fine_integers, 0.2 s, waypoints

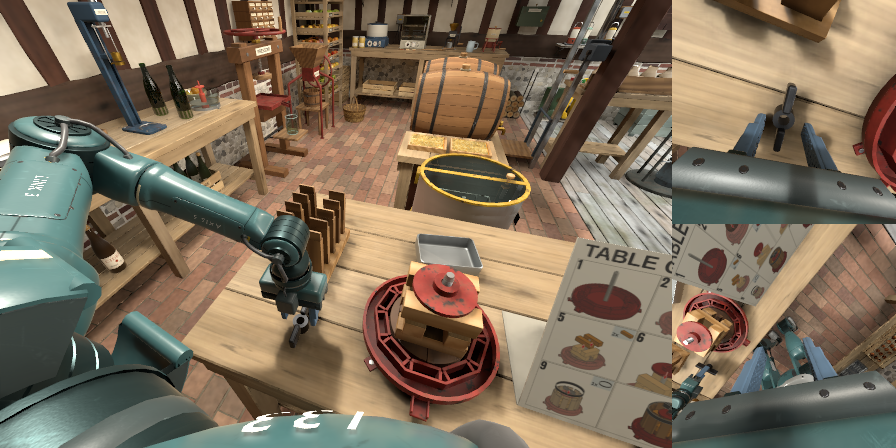R 297 -249 369, -1 -1 -100, -46 -89 1, 52. L 320 242 49, 0 -1 -100, 24 -97 1, 50. Base. Head 29 40. Camera 104 41 531, 67 37 -64, 48 -88 0
29699,-24925,36889,30405,-7423,-84,5183,31954,24185,4860,31117,3868,14,5040,0,0,0,4981,7006

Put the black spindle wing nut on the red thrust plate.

29750,-24857,36926,30429,-7308,-131,5183,31924,24246,1671,31117,3884,27,5040,6,2,3,4940,7003
